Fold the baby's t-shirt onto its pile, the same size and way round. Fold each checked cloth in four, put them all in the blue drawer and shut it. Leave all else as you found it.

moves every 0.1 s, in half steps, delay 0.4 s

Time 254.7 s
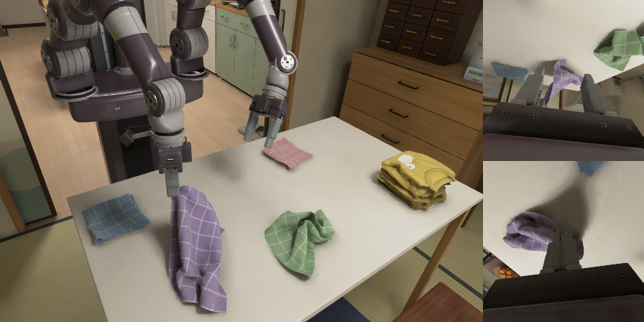C534 R465622399502600491481509598004e424522441 L514618448471582450579492439060e494520507

R492426516486496494500
R492426516486496494500
R490426518486496494500
R490428518486496494500
R490430518486494494500
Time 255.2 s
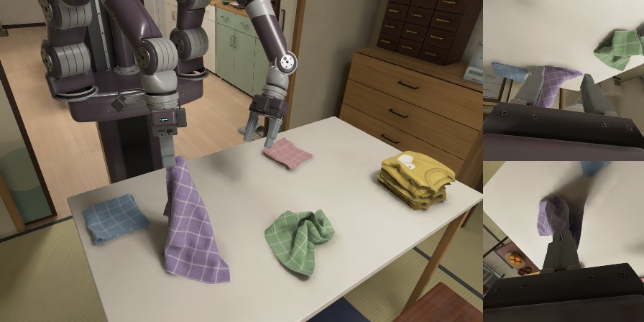C534 R463601402507597479478522595004e413507454 L514618448471582450579492439060e494520507

R490432518486494494500
R492434518486496494500
R492438516488496494500
R492444516488496494500
R492448514490496494500
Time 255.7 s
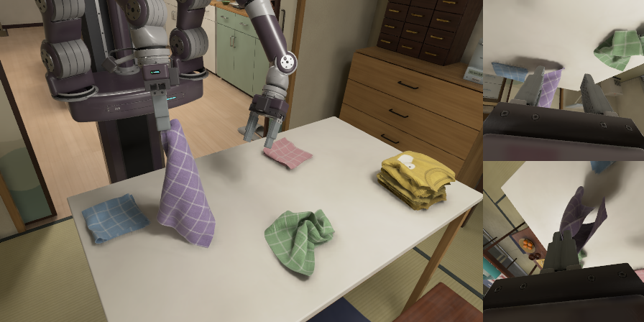C534 R461583407514593467476535590004e404499464 L514618448471582450579492439060e494520507

R492454512490496496500
R494462510492496496500
R496470510494498496500
R496478508496500498500
R496486506498500498500
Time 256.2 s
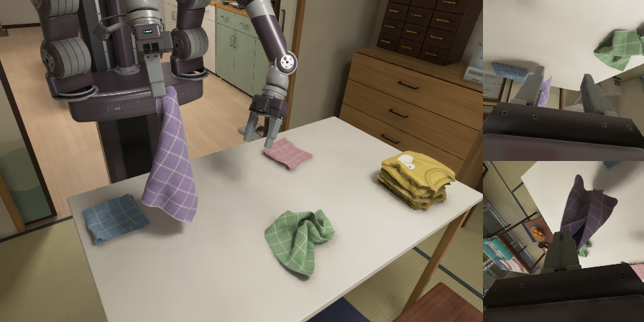C534 R459567411521588457475547584004e394494473 L514618448471582450579492439060e494520506

hold
hold
R498498500
hold
R498498502498500500500
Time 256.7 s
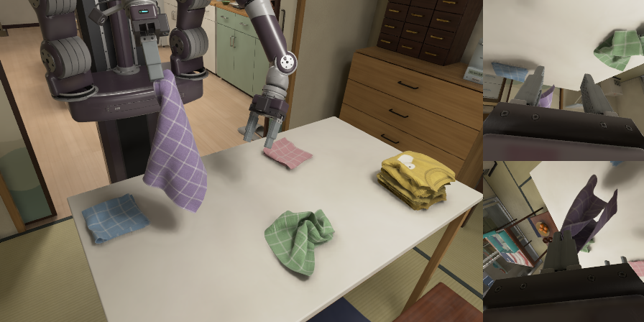C534 R459560413524585453475553581004e389493477 L514618448471582450579492439060e494520506

hold
hold
hold
hold
hold
